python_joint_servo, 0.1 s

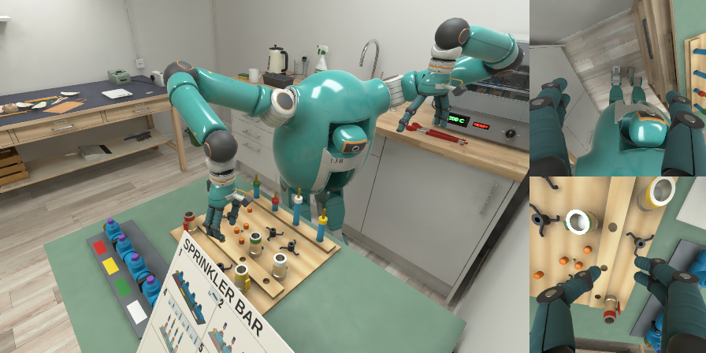R joints 59 116 -58 113 106 -72 65, 339 -499 120, 1 -2 -100, 65 -76 2, 44, tips 0 -31 145, 12 30 146, -12 30 146. L joints 122 61 -63 114 -55 102 -3, 325 97 330, 0 0 -100, 0 -100 0, 126, tips 0 75 145, 12 -74 147, -12 -74 147. Torso joints 466. Base. Camera 899 -597 635, -79 29 -53, 34 94 2
right.servo_j([1.022, 2.020, -1.018, 1.967, 1.856, -1.257, 1.138])
right.gripper.move(0.044)
right.move_thumb(0.000, -0.031, 0.145)
right.move_index(0.012, 0.030, 0.146)
right.move_middle(-0.012, 0.030, 0.146)
left.servo_j([2.134, 1.059, -1.102, 1.994, -0.961, 1.774, -0.047])
left.gripper.move(0.126)
left.move_thumb(0.000, 0.075, 0.145)
left.move_index(0.012, -0.074, 0.147)
left.move_middle(-0.012, -0.074, 0.147)
torso.move(0.466)
base.move(0.000, 0.000, 0.000)

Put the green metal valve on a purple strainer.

right.servo_j([1.033, 1.960, -0.960, 2.063, 1.824, -1.296, 1.566])
